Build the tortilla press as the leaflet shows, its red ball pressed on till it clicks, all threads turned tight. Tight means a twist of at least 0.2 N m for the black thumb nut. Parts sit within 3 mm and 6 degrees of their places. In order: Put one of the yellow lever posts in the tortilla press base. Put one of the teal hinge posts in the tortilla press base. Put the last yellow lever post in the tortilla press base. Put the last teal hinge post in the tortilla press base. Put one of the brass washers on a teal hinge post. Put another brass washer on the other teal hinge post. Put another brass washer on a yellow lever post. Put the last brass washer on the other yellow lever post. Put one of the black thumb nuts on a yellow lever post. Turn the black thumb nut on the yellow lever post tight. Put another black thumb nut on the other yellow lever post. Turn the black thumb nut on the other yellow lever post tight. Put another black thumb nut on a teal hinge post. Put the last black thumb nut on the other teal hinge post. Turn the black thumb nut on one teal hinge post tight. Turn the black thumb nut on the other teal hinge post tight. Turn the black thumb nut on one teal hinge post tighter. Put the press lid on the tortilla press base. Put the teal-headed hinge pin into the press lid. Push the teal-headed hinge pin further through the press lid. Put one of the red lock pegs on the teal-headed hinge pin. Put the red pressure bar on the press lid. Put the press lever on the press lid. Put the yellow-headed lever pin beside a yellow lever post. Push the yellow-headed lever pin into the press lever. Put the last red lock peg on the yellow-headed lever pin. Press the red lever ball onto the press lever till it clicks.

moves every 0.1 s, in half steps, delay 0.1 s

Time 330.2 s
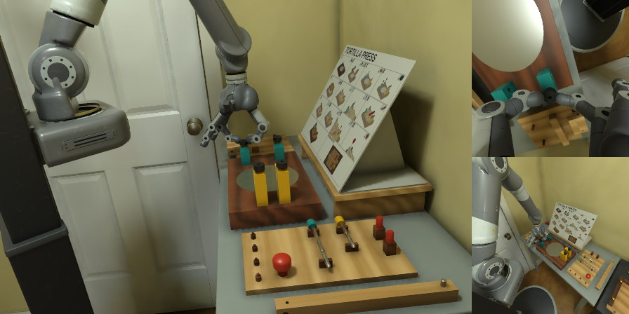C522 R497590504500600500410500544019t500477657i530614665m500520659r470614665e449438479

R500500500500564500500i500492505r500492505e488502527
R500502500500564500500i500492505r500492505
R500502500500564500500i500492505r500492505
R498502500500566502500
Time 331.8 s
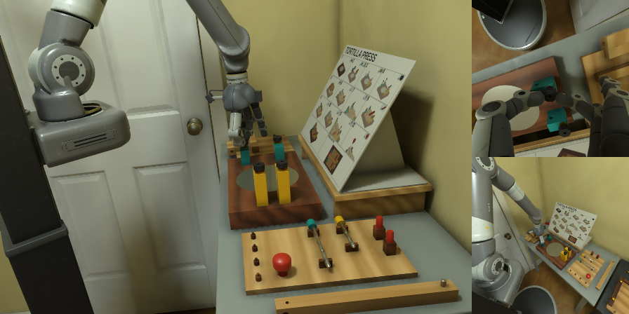C522 R498590504500600500539500592018t500478657i530599675m500519659r470599675e442439492

hold
R494502502t500513493m500478487
R494502502500504502500t500505498m500492497
R494500502t500499500m500501500
R494498502t500498500m500502500
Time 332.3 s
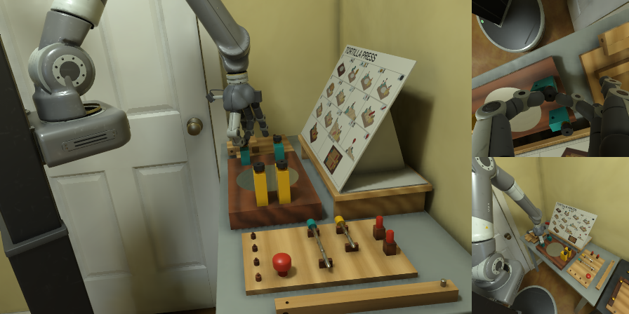C522 R497590504500600500541500591018t500477657i530599675m500519659r470599675e442439492

R496488502t500496500m500503500
R500476500t500495500m500504500
R500468500t500495500i500512492m500506500r500512492
R500470500i500515491r500519488
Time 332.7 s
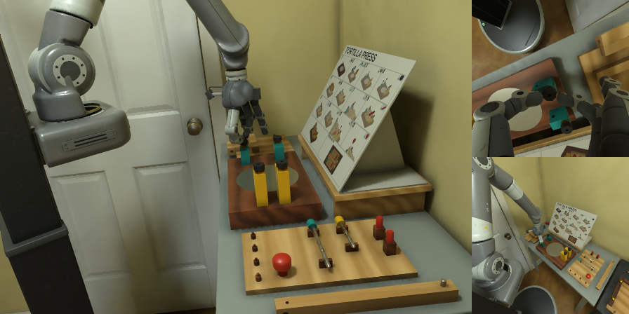C522 R497586504500600500542500591026t500473657i530599675m500523660r470599675e439437491

R500484500i500516490r500519487
Ri500515489r500513490
R500500500t500499501m500501501
Rr500505496
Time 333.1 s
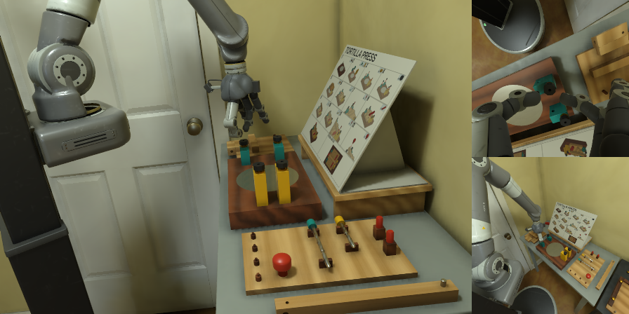C522 R497583504500600500542500591032t500471657i530618663m500526659r470617664e438436490

Rm500501501r500509492
Rt500493508i500499501m500508507r500504497
Rt500475518i500491506m500527517r500491506
Rt500451519i500479513m500549518r500480513
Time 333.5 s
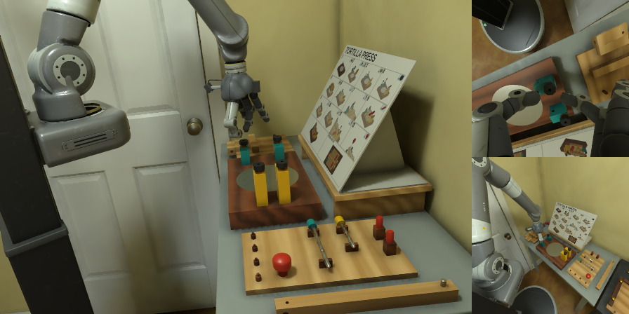C522 R497583504500600500542500591036t500469659i530620662m500529662r470622660e438436490

Rt500449512i500479513m500553510r500473516
Ri500480510r500478511
Rt500479497m500517498
Rt500489497m500506499
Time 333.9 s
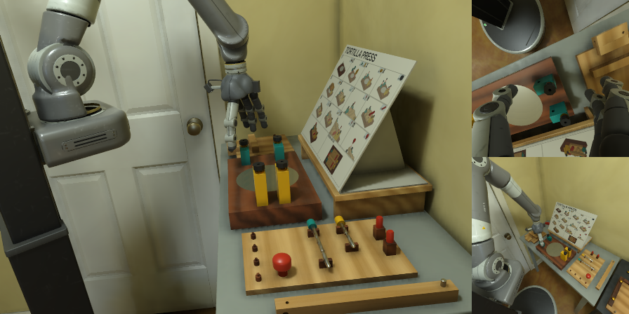C522 R497583504500600500542500591143t500418679i530598675m500584679r470597675e438436490

Rt500494498
R500496500t500502499i500495501m500496500r500494501
R500480504500502500500t500511500i500487500m500488500r500486501
R501468514500510500500t500511500
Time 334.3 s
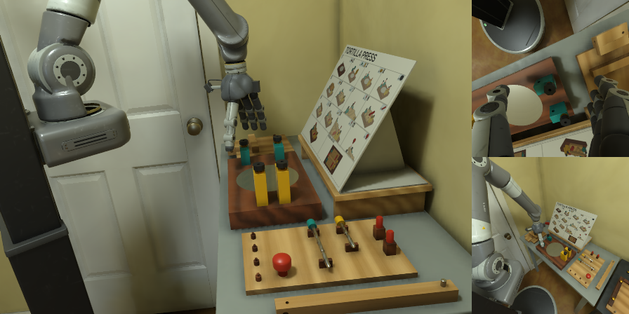C522 R497582504500600500542500591152t500411676i530588678m500587679r470587678e436435489

R506482546500532500500t500510499i500490499m500490499r500489499
R513506583500554500500t500508499i500489499m500490499r500490499e497524564
R519528607498568500500t500507500i500488500m500489500r500489500e505542588
R520538615498574500500t500506500i500488500m500488500r500488500e508552594
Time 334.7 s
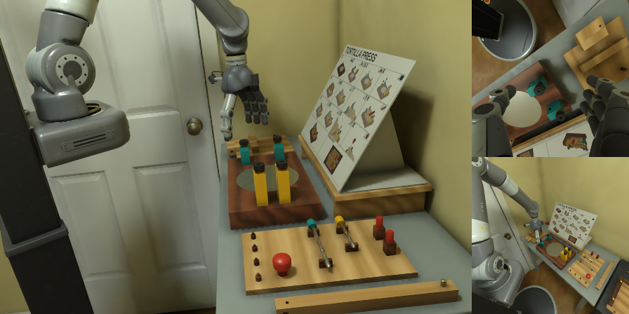C522 R498579514500600500562500579129t500422676i530574678m500574678r470573678e435437496

R520540615500576498500t500507500i500487500m500488500r500487500e504558594
R519540613502574498500t500508499i500488500m500488500r500488500e497564591
R517542603502566498500t500508499i500488500m500488500r500488500
R513542585502556498500t500509499i500488500m500488500r500488500
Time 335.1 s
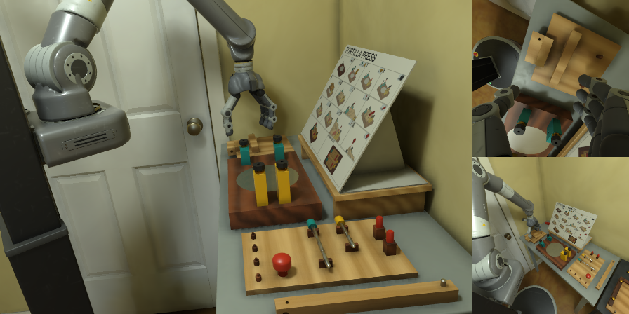C522 R503589542499600499597501526104t500431676i530557678m500558678r470557678e436454521

R508542548502534498500t500510500i500488500m500488500r500488500
R505540514t500511500i500488500m500488500r500488500
R502524500t500511500i500488500m500488500r500488500
Rt500511500i500488500m500488500r500488500
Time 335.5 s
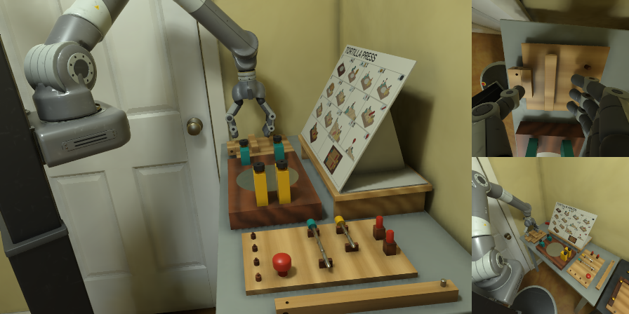C522 R505598551500600499600500505079t500441676i530543678m500544678r470543678e437461527

Rt500511500i500495500m500495500r500495500
Rt500512500i500495500m500495500r500495500
Rt500512500i500497500m500496500
Rt500512500
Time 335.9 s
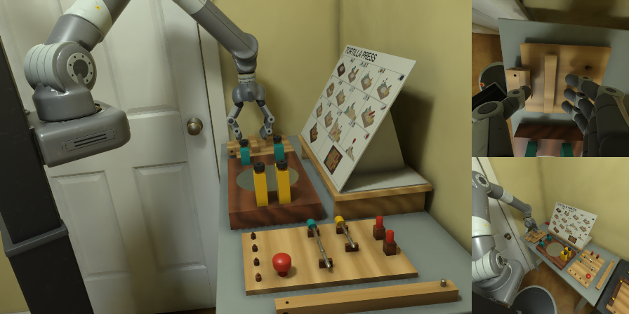C522 R505598551500600500600500506058t500454676i530535678m500536678r470534678e437461527

Rt500503500i500498500r500498500
Rt500512498i500492499m500492499r500493499
Rt500502500i500499500m500499500r500499500
Rt500513498i500494499m500494499r500495499
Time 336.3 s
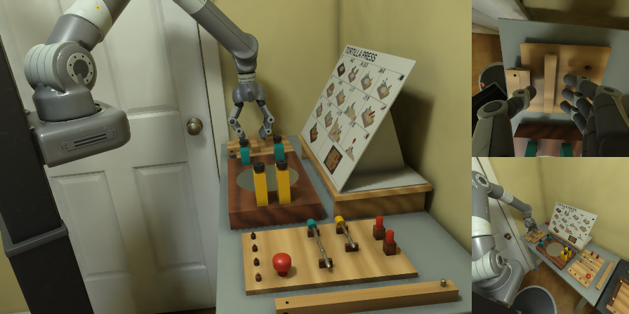C522 R505598551500600500600500506043t500464675i530530678m500530678r470530678e437461527

R500502500t500502501i500497501m500497501r500497501
R500514500t500503501m500496501r500496501
R500526500t500503501i500496500m500496500r500496500
R498530500i500495500m500494500r500494500
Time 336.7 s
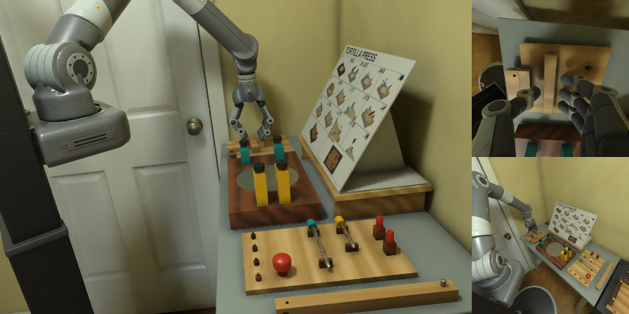C522 R505600551500600499600500506035t500468676i530527678m500526679r470527678e438463528

R500526500t500505500i500495500m500494500r500494500
R500516498t500505500i500495500m500495500r500495500
Rt500505500i500495500m500494500r500495500
R500500500t500505500i500495500m500494500r500494500
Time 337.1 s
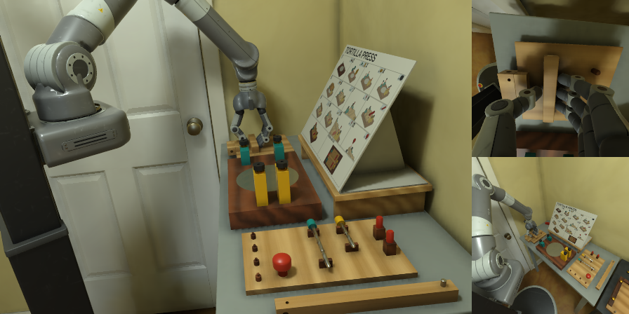C522 R505605551500600499600500506025t500473676i530522678m500521678r470521678e439465529

Rt500500501i500495500m500499500r500499500
Rt500505498i500497499m500496498r500497498
Rt500518493i500492497m500491496r500491496
Rt500529487i500487494m500485494r500485494
Rt500532485i500484494m500483494r500483494
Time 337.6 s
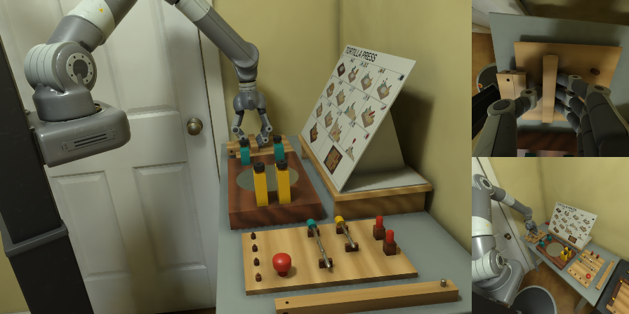C522 R505605551500600500600500506019t500475676i530518678m500518678r470518678e439465529

Ri500484494m500483493
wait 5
R500496500
hold
hold
R502478500
R502454498
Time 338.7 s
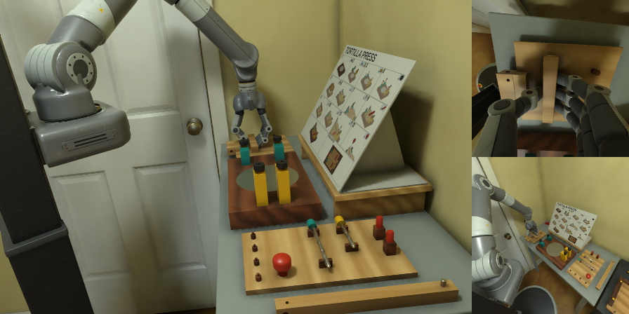C522 R505604551500600499600500506017t500477675i530518678m500518678r470518678e439464529

R501426492502504500500
R501402484500510500500
R501394466500522500500
R504400446500534500500
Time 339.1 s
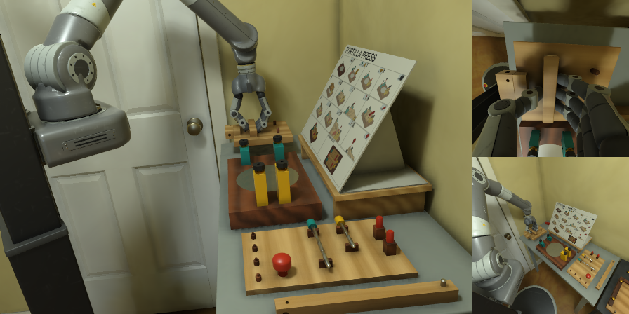C522 R505587549500600500600500500017t500477675i530518678m500518678r470518678e435456524

R506412423498548500500
R508426405498560500500e471460466
R509440389498568500500e477468468
R508454381500574500500e485474469
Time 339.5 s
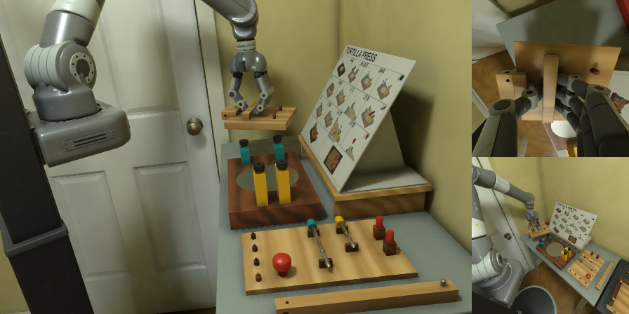C522 R506570531500600500592500461017t500477675i530518678m500518678r470518678e428445515

R510470377500578500500e496484476
R510486377498578500500e507492485
R510504375498578500500e520504494
R510518377498576500500e530514504
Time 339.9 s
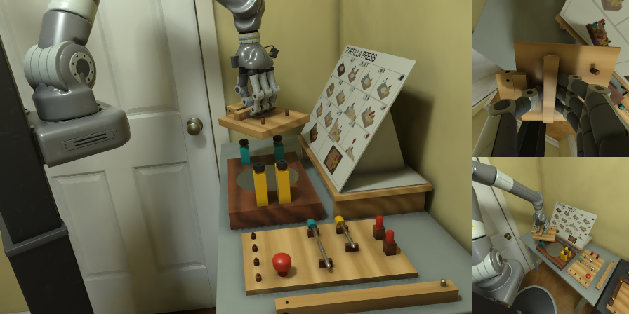C522 R508566500500600501548501412017t500477675i530518678m500518678r470518678e428441509

R508524383498572500500e539520507
R508524397498564500500e541522507
R505528433498542500500e535524507
R502530470498518500500e525520510
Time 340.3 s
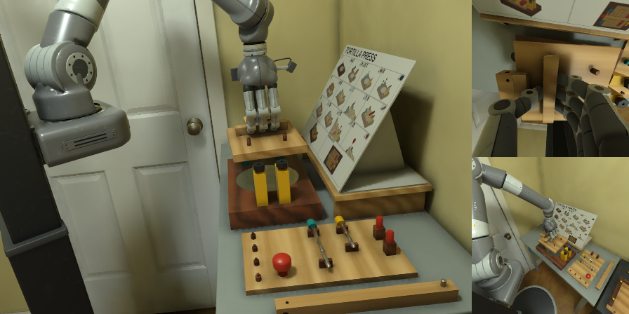C522 R510571479499600501506501400017t500477675i530518678m500518678r470518678e435444509

R499518492e513512509
R498504500498500498500e500502504
Re496500502
R500496500498500500500
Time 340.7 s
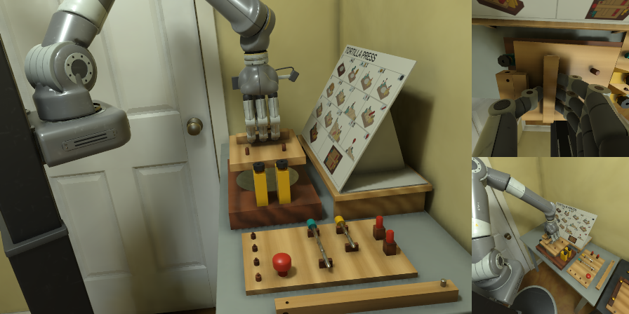C522 R510575478499600500501500400017t500477675i530518678m500518678r470518678e439447511

Ri500483492r500483493
hold
hold
R498510500496498500500
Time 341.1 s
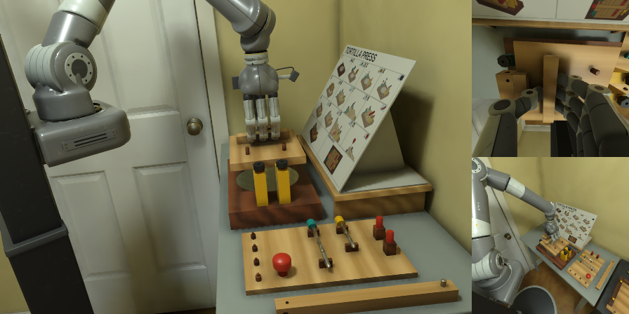C522 R510575478499600500501500400017t500477675i530518678m500518678r470518678e439447511

R498524500494498500500
R500532500
R500534498496500500500
R500528496
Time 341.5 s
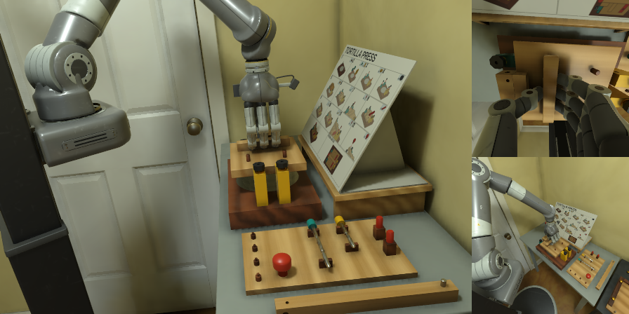C522 R510582477499600497502497400017t500477675i530518678m500518678r470518678e442452514

R498518500
R498512500
R500508498
R500502500
